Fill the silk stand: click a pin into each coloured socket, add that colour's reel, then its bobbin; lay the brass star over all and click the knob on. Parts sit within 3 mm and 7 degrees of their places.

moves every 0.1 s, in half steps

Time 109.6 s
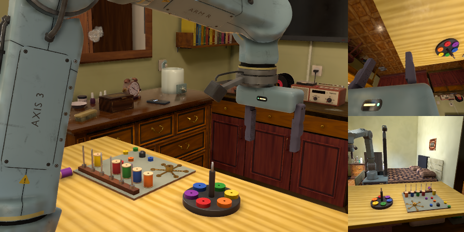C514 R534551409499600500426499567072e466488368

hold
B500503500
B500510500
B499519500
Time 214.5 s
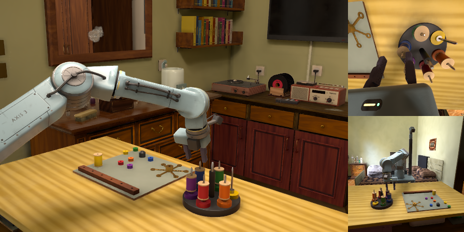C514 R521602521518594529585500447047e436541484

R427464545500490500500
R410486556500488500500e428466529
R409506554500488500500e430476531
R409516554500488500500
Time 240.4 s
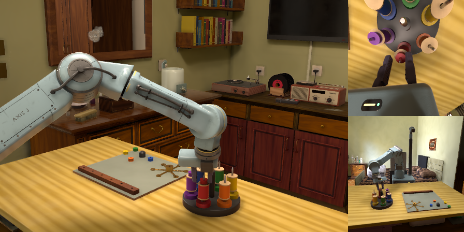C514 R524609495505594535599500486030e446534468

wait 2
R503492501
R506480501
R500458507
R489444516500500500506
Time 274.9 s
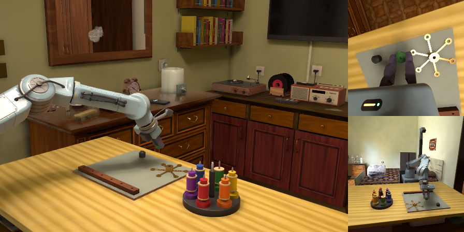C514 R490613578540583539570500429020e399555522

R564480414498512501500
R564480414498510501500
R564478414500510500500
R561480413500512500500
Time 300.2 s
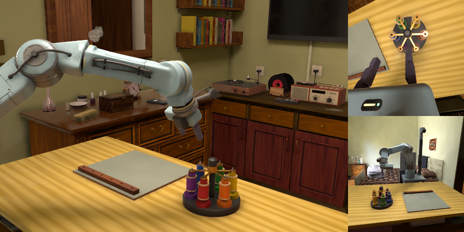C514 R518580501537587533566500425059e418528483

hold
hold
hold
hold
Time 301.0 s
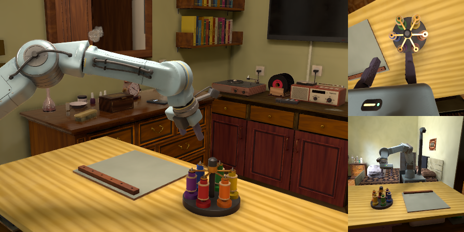C514 R518580501537587533566500425059e418528483

done
